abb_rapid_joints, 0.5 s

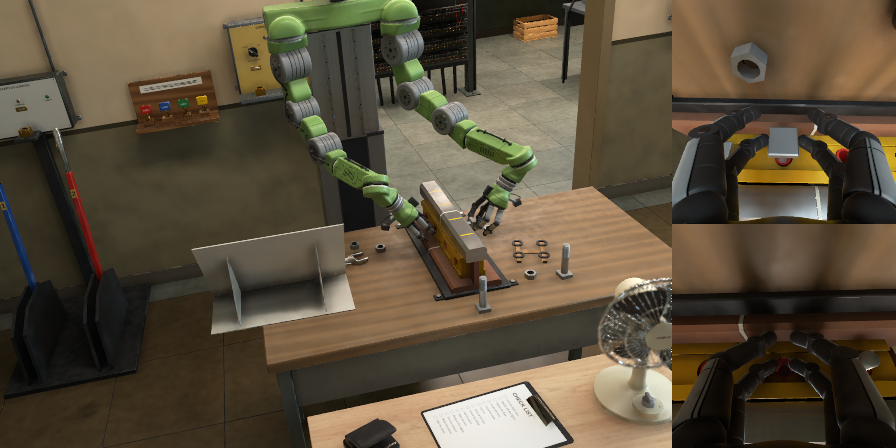R joints -21 11 32 47 64 -92 -135, 528 131 61, 0 61 -79, -100 0 0, 14, tips 18 -15 147, 18 15 147, -18 14 146, -18 -15 147. L joints 29 18 39 25 74 -124 -166, 529 302 54, 0 -57 -82, 100 -1 0, 51, tips 19 33 147, 18 -33 146, -18 -25 147, -18 24 147. Torso joints 772. Base. Camera 2231 -338 1099, -87 9 -48, 17 98 -12
T_ROB_R: MoveAbsJ [-21.3,10.7,32.5,47.2,63.5,-92.4,-135.3], vmax, fine, tool0;
T_ROB_R: g_MoveTo 13.8;
T_ROB_R: Set_thumb [18.5,-15.0,146.6];
T_ROB_R: Set_index [18.4,14.8,146.6];
T_ROB_R: Set_middle [-18.4,14.1,146.4];
T_ROB_R: Set_ring [-18.4,-14.7,146.5];
T_ROB_L: MoveAbsJ [29.0,18.2,39.2,25.1,73.8,-124.0,-165.6], vmax, fine, tool0;
T_ROB_L: g_MoveTo 50.7;
T_ROB_L: Set_thumb [18.6,33.3,146.8];
T_ROB_L: Set_index [18.4,-33.4,146.5];
T_ROB_L: Set_middle [-18.4,-24.8,147.1];
T_ROB_L: Set_ring [-18.4,24.3,146.8];
Set_torso [771.5];
Set_base [0.0,0.0,0.0];

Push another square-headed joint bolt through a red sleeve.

T_ROB_R: MoveAbsJ [-21.2,10.6,32.5,47.3,63.5,-92.4,-135.3], vmax, fine, tool0;
T_ROB_R: Set_thumb [18.5,-15.1,146.6];
T_ROB_R: Set_index [18.4,15.0,146.7];
T_ROB_R: Set_middle [-18.4,14.2,147.0];
T_ROB_R: Set_ring [-18.4,-14.4,146.7];
T_ROB_L: MoveAbsJ [27.9,15.5,42.3,25.9,74.7,-124.8,-163.5], vmax, fine, tool0;
T_ROB_L: g_MoveTo 50.8;
T_ROB_L: Set_thumb [18.6,33.9,146.5];
T_ROB_L: Set_index [18.4,-34.1,146.4];
T_ROB_L: Set_middle [-18.4,-5.2,139.9];
T_ROB_L: Set_ring [-18.4,4.8,139.4];
